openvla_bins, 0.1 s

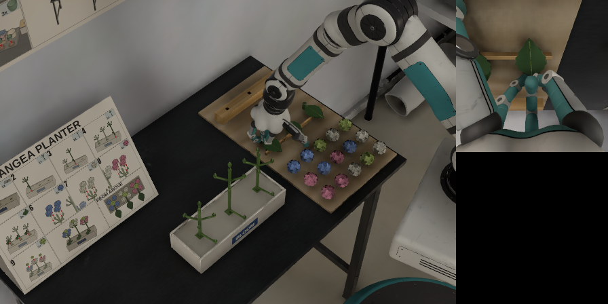R 97 -42 2031, -15 51 84, -97 -23 -4, 84, tips 0 -118 127, -6 3 133, 8 10 147, 11 -15 110, -13 -5 147. Base. Camera 1545, 0 -65 -76

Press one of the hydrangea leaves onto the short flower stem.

128 123 123 128 128 128 129 128 128 128 128 128 128 127 128 127 128 128 128 128 128 128 128 128 128
